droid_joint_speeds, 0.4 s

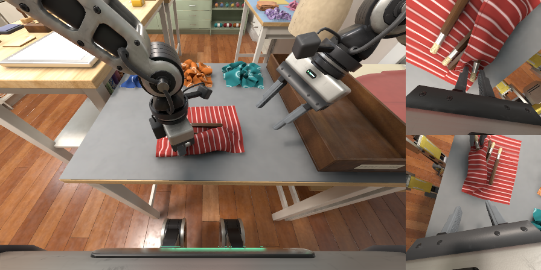R joints 92 64 -79 123 -70 78 -60, 357 -156 109, 0 43 -90, 87 45 21, 55. L joints 138 8 -138 123 -54 41 13, 320 61 25, 0 0 -100, -90 -44 0, 23. Torso joints 281. Base. Head 0 53. Camera 114 0 346, 61 0 -80, 0 -100 0

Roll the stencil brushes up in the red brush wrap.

[0.00, 0.00, 0.00, 0.00, 0.00, 0.00, 0.00, 0.50, 0.00, 0.00, 0.01, 0.00, 0.00, 0.00, 0.00, 0.84, 0.000, 0.000, 0.000, 0.000, 0.00, 0.00]
